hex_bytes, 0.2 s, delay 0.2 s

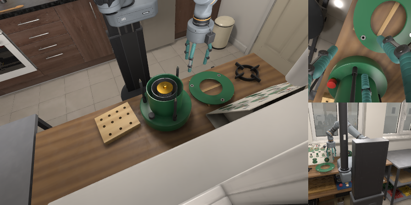R 151 509 583, -1 100 -1, 100 1 2, 92. Base. Camera 687, -7 82 57, 100 9 0

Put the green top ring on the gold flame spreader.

82D82CA3A80180798E47C800800800
